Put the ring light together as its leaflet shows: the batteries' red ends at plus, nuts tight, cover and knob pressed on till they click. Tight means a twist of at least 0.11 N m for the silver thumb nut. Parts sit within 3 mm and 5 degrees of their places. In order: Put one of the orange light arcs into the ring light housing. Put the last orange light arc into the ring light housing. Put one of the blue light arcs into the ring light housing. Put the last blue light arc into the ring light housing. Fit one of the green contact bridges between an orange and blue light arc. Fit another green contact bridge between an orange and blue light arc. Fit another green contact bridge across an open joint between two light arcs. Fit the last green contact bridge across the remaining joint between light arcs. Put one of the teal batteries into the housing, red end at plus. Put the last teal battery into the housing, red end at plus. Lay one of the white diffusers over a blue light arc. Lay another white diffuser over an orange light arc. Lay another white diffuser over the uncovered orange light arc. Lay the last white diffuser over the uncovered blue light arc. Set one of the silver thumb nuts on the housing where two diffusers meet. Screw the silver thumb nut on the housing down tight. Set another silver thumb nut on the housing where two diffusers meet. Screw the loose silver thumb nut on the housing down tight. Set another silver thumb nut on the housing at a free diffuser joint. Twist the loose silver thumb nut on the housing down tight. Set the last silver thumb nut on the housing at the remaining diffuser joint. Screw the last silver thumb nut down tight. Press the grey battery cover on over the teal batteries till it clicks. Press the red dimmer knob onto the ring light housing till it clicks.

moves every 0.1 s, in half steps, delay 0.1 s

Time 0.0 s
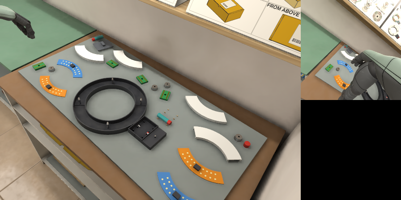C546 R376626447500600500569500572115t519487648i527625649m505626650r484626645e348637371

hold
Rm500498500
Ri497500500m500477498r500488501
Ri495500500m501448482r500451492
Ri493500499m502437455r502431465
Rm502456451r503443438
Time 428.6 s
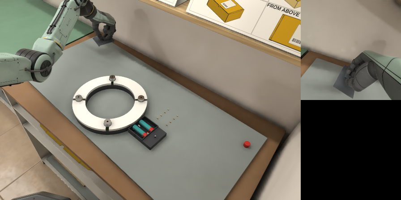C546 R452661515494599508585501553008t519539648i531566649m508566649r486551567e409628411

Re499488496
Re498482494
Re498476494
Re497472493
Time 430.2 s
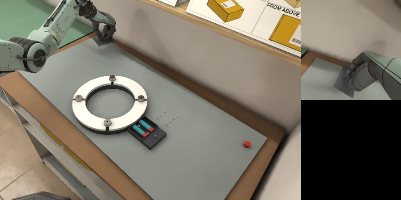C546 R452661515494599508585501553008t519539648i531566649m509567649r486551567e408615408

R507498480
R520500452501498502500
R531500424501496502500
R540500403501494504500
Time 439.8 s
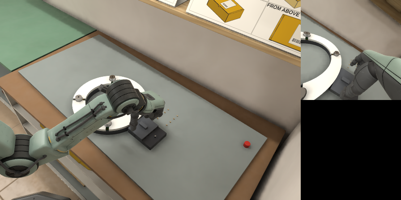C546 R503665388496600506570498572073t520494649i523622650m507551597r486548580e415650339

Rm501501496
Rm500500498
R502500499t500508501i500497501
R506500500500504500500t500511501i500494501
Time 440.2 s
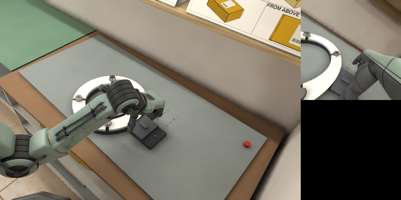C546 R503665388496600506570498572082t519487648i520625648m508552590r486548580e416650339

R522500496503514501500t500512501i500491502
R546500491504526505500t500510500i500490500
R566500488507536506500t500510500i500490500
R576500486508544505500t500510500i500490500
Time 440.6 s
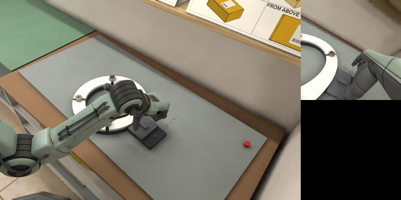C546 R510665387494599509579499561060t520503649i520612650m508552590r486548580e420649340

R582500486508548503500t500509496i500490499
R584500485508548503500t501510489i500490494
R584500483509548501500t501510484i500490488
R585500483511550500500t501506488i501491484
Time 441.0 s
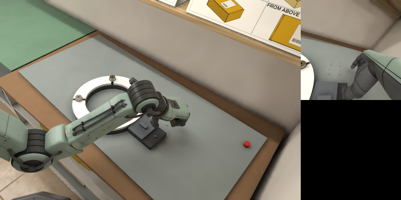C546 R526665384494598517594500534042t520515644i520600648m508552590r486548580e427646341

R584500483511550500500t501506491i502492487
R582498486510550498500t501507495i502491493
R582500486509550496500t501505497i501497498
R582500486509550496500t500501499i500497500
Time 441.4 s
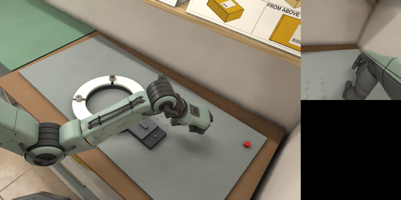C546 R548665381502596527600500492024t522526629i522586631m508552590r486548580e439639344

R582500486509550495500i500497500
R582500486509550495500t500501500i500497500
R580500487509548495500t500502500i500499500
R579500487508548493500t501504499i501497499m500500499r500500499
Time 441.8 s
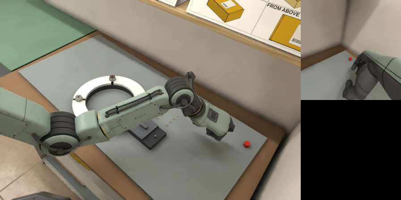C546 R567665377514594531590501456022t522526629i523583631m508552590r486548580e450630348

R573500489505544492500t500502500i500500499m500501500r500501500
R563500491503538492500i500498499r500501500
R555500492504536494500t500501500i499501500m500500501r500500501
R547502493504530494500i500501501
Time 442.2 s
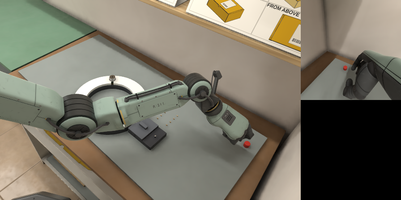C546 R583666375528592529572501430019t522529629i523582630m508553589r486549580e461617353

R536502495502524495500
R531504497500520496500
R525504499500516496500
R515502499501510497500
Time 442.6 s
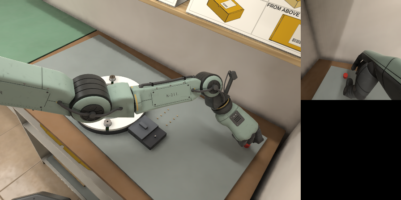C546 R591666374535590526558500419018t522530628i523583631m508552590r487548580e470603357

R506500498
R502500499500502500500
hold
R500500500
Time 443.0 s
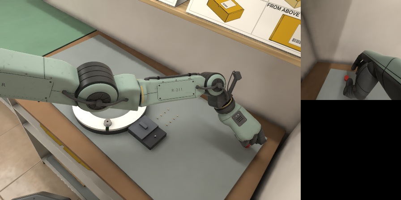C546 R593667373537590525555500417018t522530628i523583631m508552590r487548580e471599358

hold
R500498500
hold
Re497510499
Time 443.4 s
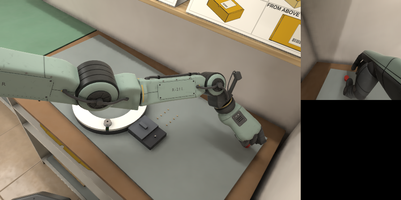C546 R593666373537590525555500417018t522530628i523583631m508552590r487548580e471599358

Re495522498
Re493528498
Re495530498
R500498500e495532498
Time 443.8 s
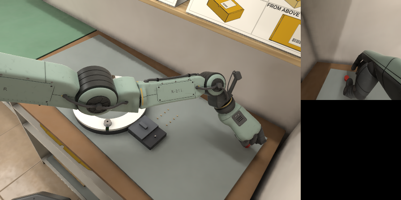C546 R593667373537590525555500417018t522530628i523583631m508552590r487548580e470605357

Re496534500
Re496536500
Re497538499
Re497538499
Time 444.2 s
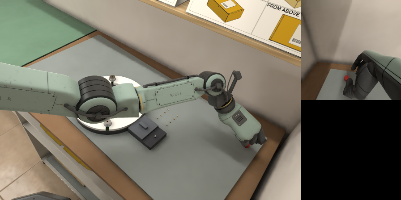C546 R593666374537590525555500417018t522530628i523583631m508552590r487548580e470613357

Re498540501
Re500540500
Re500538500
Re503536501
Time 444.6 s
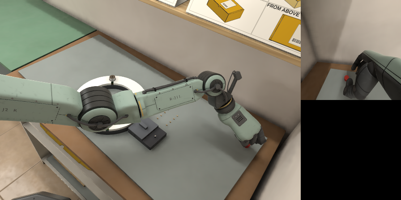C546 R593666374537590525555500417018t522530628i523583631m508552590r487548580e470622357

Re503536501
Re503536501
Re504534500
Re505532502
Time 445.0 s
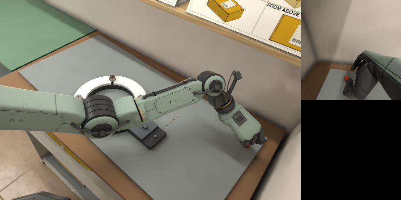C546 R593667374537590525555500417018t522530628i523583631m508552590r487548580e470630357

Re505532502
Re505530502
Re505528502
Re505524502
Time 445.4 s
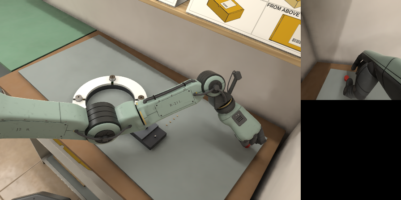C546 R593666374537590525555500417018t522530628i523583631m508552590r487548580e472637358

Re505522502
R500500500e505520502
Re504520500
Re503516501
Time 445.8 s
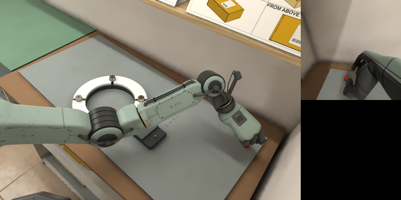C546 R593666373537590525555500417018t522530628i523583631m508552590r487548580e473641358

R500500500e503514501
Re502510499
Re503510501
R500502500
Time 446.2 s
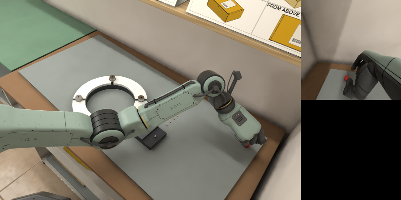C546 R593666373537590525555500417018t522530628i523583631m508552590r487548580e474644358

hold
hold
hold
R502508499499502498500
R506514500499504498500
